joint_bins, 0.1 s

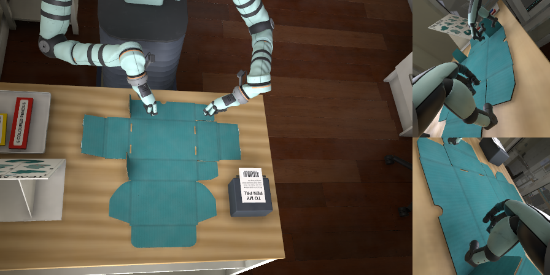R joints 37 19 -48 116 44 -104 70, 416 12 30, 1 -1 -100, 87 48 0, 26, tips 14 13 90, 13 66 91, 5 37 62. L joints 12 40 -2 108 105 -86 -27, 431 244 25, 8 -20 -98, -38 90 -21, 26, tips 13 -13 90, 13 -66 91, 5 -37 62. Torso joints 207. Base. Camera 1066 -64 1221, -40 21 -89, 7 98 19

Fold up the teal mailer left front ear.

128 128 128 128 128 128 128 80 128 128 128 128 128 128 128 128 128 128 128 128 128 128 128 128 83 128 128 128 128 128 128 128 128 128 128 128 128 128
